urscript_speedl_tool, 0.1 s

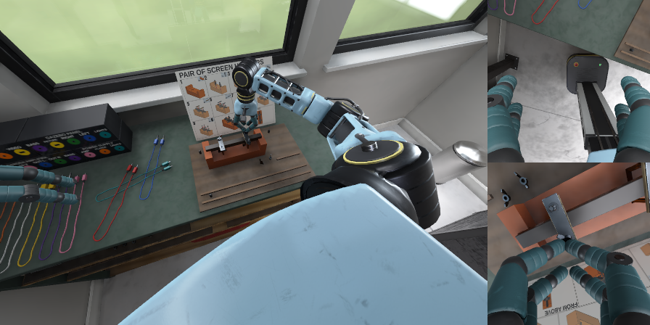R 9 494 479, 0 100 0, -99 0 10, 0, tips 18 -11 130, 19 3 127, -19 8 130, -19 -9 130. L -342 251 62, 0 100 0, 81 0 59, 112, tips 19 66 131, 19 -66 131, -19 -66 131, -19 66 131. Base. Head -36 58. Camera 630, 0 85 52, 100 0 0

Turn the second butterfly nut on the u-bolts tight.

speedl(in_tool([-0.006, -0.046, 0.000, -0.03, -0.06, 2.29]), a=5) # right
rq_move(236) # right
set_thumb([0.000, 0.000, 0.000]) # right
set_index([0.000, 0.000, 0.000]) # right
set_middle([0.000, 0.000, 0.000]) # right
set_ring([0.000, 0.000, 0.000]) # right
speedl(in_tool([0.000, 0.000, 0.000, 0.00, 0.00, 0.00]), a=5) # left
rq_move(0) # left
set_thumb([0.000, 0.000, 0.000]) # left
set_index([0.000, 0.000, 0.000]) # left
set_middle([0.000, 0.000, 0.000]) # left
set_ring([0.000, 0.000, 0.000]) # left
set_base([0.000, 0.000, 0.00])
set_head([0.00, 0.00])
